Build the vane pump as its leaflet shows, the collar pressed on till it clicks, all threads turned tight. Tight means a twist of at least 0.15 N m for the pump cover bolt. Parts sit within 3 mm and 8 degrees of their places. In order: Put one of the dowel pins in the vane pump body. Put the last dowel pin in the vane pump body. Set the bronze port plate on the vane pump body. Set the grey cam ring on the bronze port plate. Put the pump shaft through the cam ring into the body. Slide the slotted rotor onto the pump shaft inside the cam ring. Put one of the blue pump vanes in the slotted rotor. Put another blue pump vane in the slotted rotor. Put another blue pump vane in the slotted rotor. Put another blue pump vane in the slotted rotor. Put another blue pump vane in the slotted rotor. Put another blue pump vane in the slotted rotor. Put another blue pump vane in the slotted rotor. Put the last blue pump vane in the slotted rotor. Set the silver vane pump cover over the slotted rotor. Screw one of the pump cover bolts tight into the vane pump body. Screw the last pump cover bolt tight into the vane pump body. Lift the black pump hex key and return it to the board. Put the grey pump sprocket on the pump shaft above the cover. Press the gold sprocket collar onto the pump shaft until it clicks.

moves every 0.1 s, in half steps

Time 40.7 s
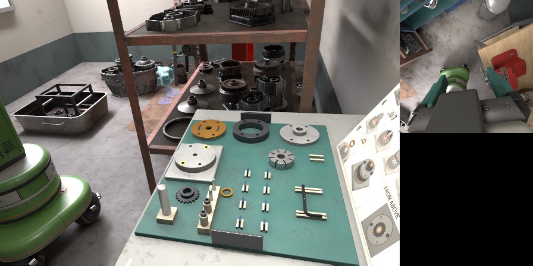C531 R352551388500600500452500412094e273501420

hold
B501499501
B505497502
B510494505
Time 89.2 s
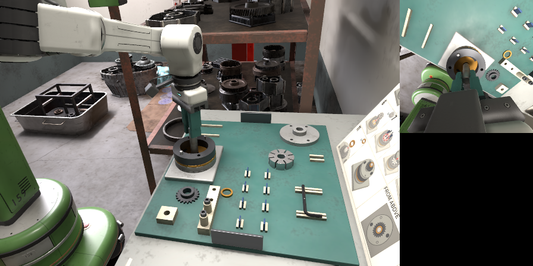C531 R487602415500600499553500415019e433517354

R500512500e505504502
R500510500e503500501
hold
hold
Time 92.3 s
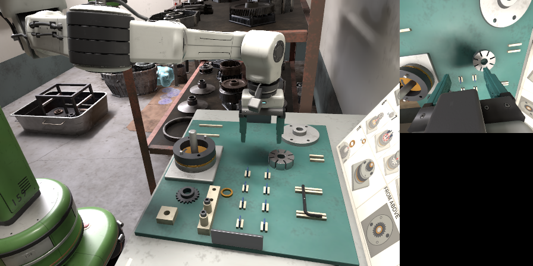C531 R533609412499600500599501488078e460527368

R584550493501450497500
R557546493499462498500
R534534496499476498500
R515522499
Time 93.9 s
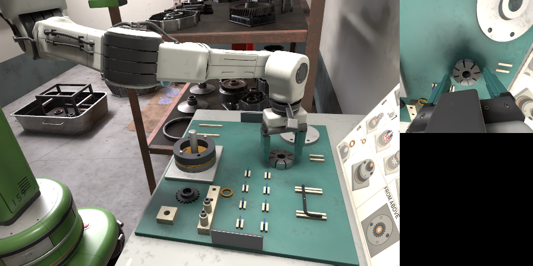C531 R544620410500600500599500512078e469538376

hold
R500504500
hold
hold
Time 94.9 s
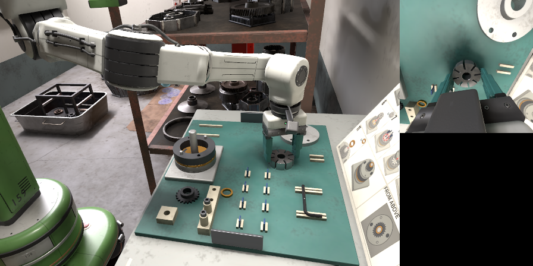C531 R544622411500600500599500512065e469539376

R498500501500500500490
R498498501500500500490
R500494500500500500490
R491480500
R474460502500504500500e484466481
R448444504500510500500
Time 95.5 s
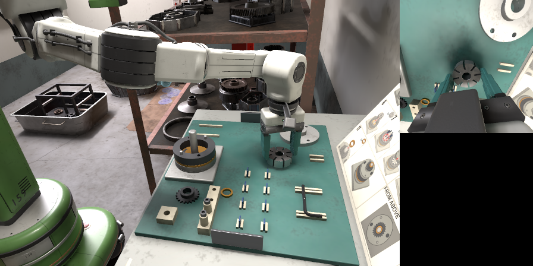C531 R542618411500600500599500511065e467536374

R421432505500516500500
R401428509500518500500e432440447
R393424510500518500500e428434452
R388426511501518502500e423438456
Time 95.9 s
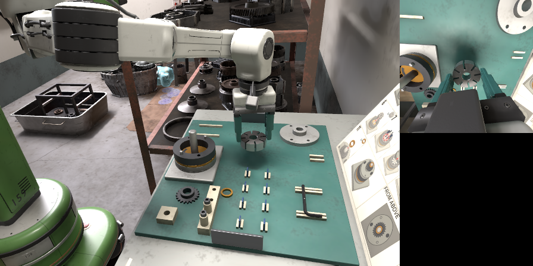C531 R523604412501600500600499499065e455524364

R386426510501518502500e419438461
R386432510500518500500e418440468
R386438510500520500500e417442475
R397456510501518502500e426456480
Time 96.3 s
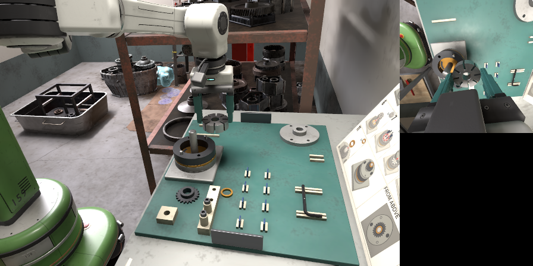C531 R499591414501600500599499485065e437512357

R417482509501516502500e445478486
R446506505501512502500e468496490
R476520501e490508494
R494522501
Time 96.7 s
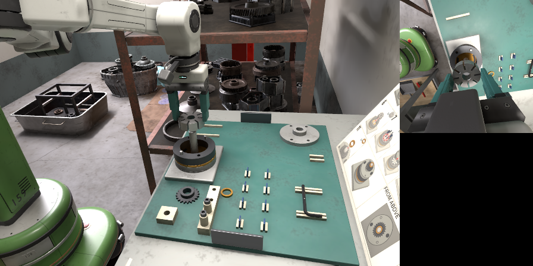C531 R487591415500600500597500477065e430510354

R501518502
R501510502
hold
hold
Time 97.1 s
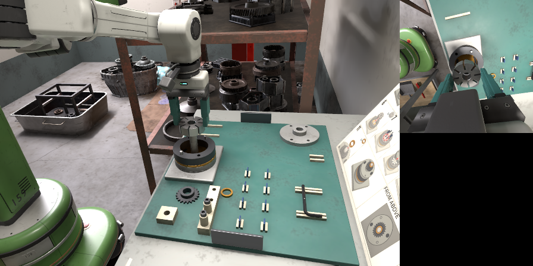C531 R487594415500600500597500477065e431512354

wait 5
R499500498
R499502498499502498500
R499502498
R500504500
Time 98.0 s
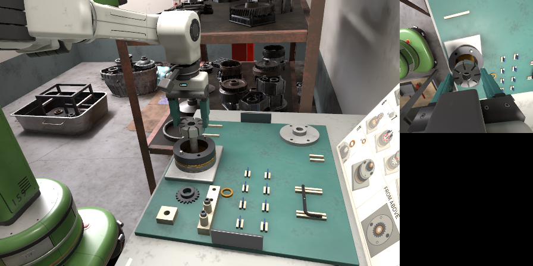C531 R487595415501600500597499476065e431513354

R500514500
R500524500
R498534501
R498538501
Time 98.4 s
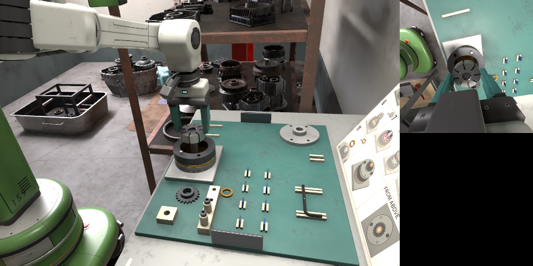C531 R487600415501600500597499476065e432517353

R500540500
R500540500e508526498
R498534501e506522499
R498526501e504518498
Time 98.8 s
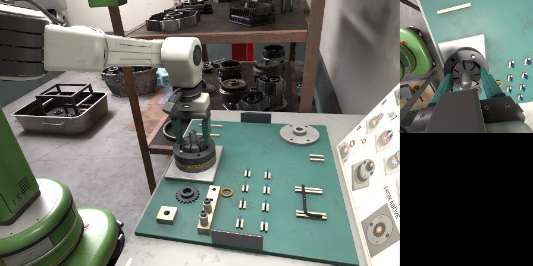C531 R487609415501600500597499476065e433523353

R500514500e505510502
hold
hold
R500498500500500500510
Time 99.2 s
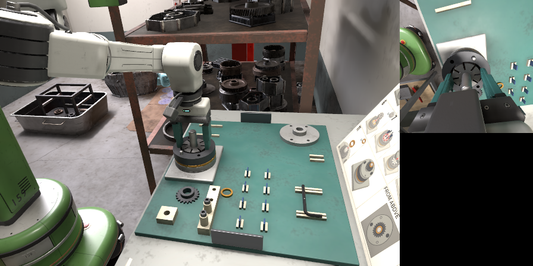C531 R487611415500600500597500476065e434524353

R498498501500500500509
hold
hold
hold
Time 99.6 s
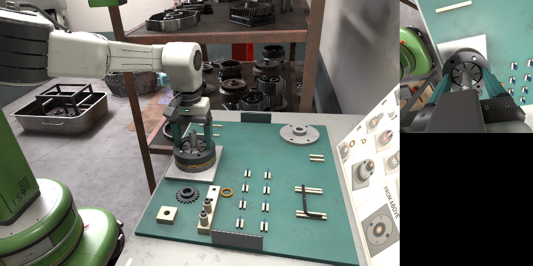C531 R487611415500600500597500476074e434524353

hold
R500498500
R500488500
R500474500
R500458500
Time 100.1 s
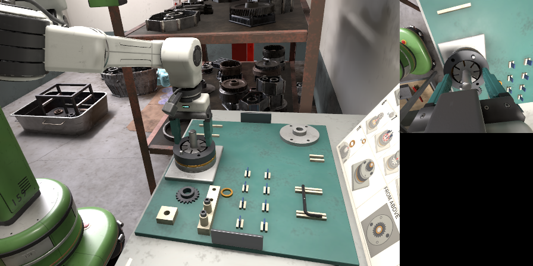C531 R487607415500600500597500476074e434522353

R500448500
R500452500
R500466500
R498482501
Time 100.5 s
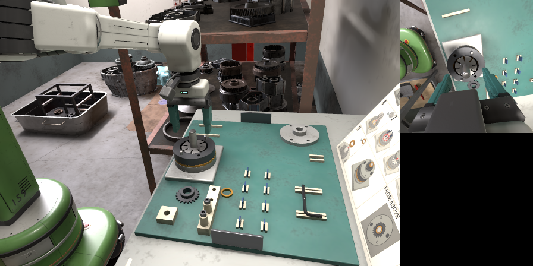C531 R487599415501600500597499476074e432516353

hold
hold
hold
R509488495500500500460
R523476488500500500460e503480505
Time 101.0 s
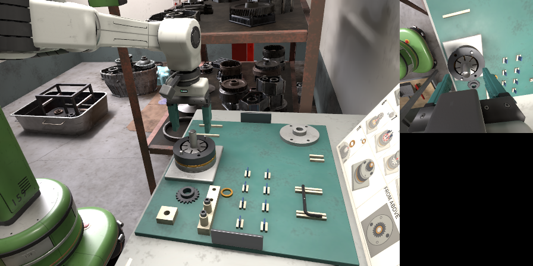C531 R487598415500600500597500476074e431515353

R552476475500500500460e514484509
R581486460e529498512
R605500450500500500460e547512516
R612514447500498500460
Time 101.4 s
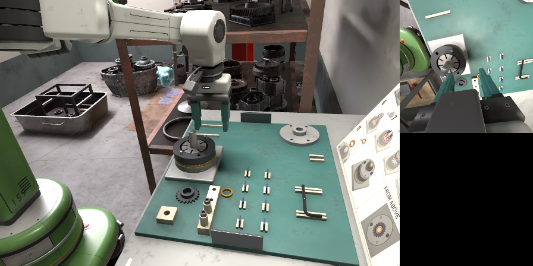C531 R503595407500600500597500476055e437514356

R601546452500498500460
R579576461500500500464
R546586476e538556512
R520580490
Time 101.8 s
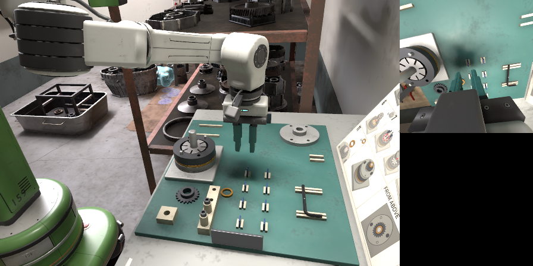C531 R520608399499600501597501477019e448525359

R505564497
R500552500
R500540500
R500532500
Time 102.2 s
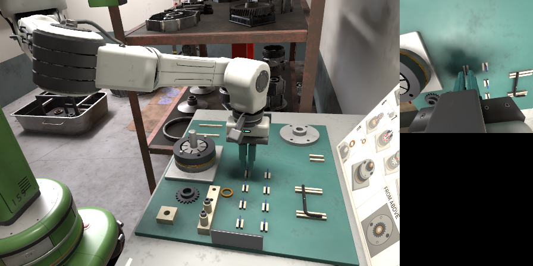C531 R520619399500600500597500477009e449533360

R498518501
R498506501
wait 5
R500500500500500500490
hold
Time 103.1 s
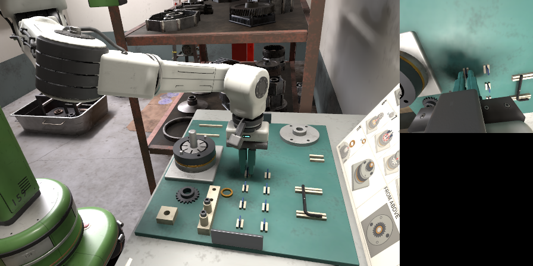C531 R520622399500600500597500477009e449535360

hold
hold
hold
hold
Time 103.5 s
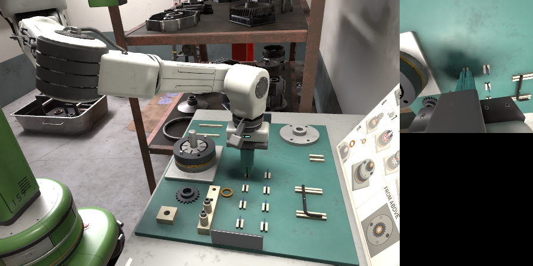C531 R520622399500600500597500477002e449535360

R500494500
R500486500
R488472502e491472496
R468454508
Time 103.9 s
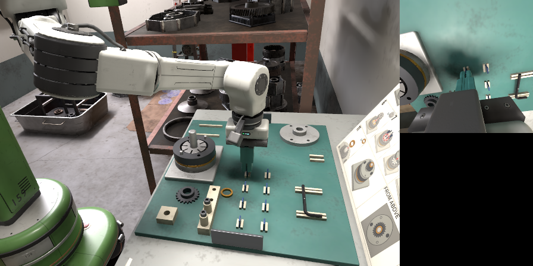C531 R520619399500600500597500477002e449532359

R441438517
R414430524
R396432529e431442475
R387438529e426440480
